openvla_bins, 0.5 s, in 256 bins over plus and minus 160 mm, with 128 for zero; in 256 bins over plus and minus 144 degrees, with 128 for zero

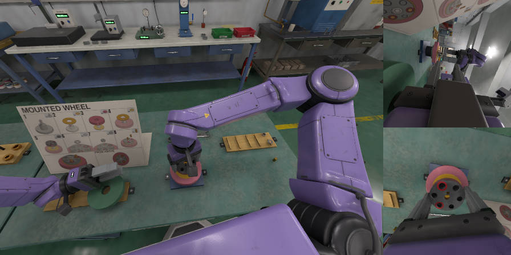R -23 129 486, 0 64 77, -89 35 -29, 80. L -269 149 471, 94 -26 22, 0 -64 -77, 32. Base. Head -14 50. Camera 585, 0 -64 -77

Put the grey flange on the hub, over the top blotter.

128 134 135 128 128 128 193 128 128 128 128 128 128 86 128 128 128 128 128
